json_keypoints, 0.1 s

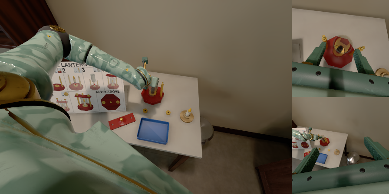R 374 -202 1448, 62 60 -50, 74 -67 11, 110. L 505 320 973, 66 19 -73, 27 -96 -1, 67. Base. Head 37 53. Camera 91 44 1488, 48 36 -80, 60 -80 0
{"right": {"points": [299.8, -274.5, 1507.8, 326.5, -158.9, 1440.3, 422.3, -245.5, 1455.2]}, "left": {"points": [425.8, 297.2, 1060.2, 516.6, 278.7, 972.5, 492.7, 362.3, 973.1]}, "base": [0.0, 0.0, 0.000], "head": [0.638, 0.929]}

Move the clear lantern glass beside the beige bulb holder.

{"right": {"points": [299.9, -274.6, 1507.8, 326.5, -159.0, 1440.3, 422.4, -245.5, 1455.2]}, "left": {"points": [442.1, 299.7, 1068.0, 531.3, 275.3, 980.1, 512.7, 360.3, 980.7]}}
